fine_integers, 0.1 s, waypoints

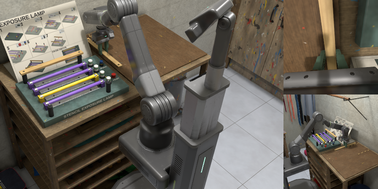R 664 -135 24, 0 0 -100, 0 100 0, 26. Base. Camera -704 769 1135, 57 -50 -65, -63 -78 5
66380,-13459,2391,-65,31412,3,2620,0,0,0

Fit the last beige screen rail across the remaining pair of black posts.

66386,-13388,2442,-238,31403,-56,0,-5,-19,0
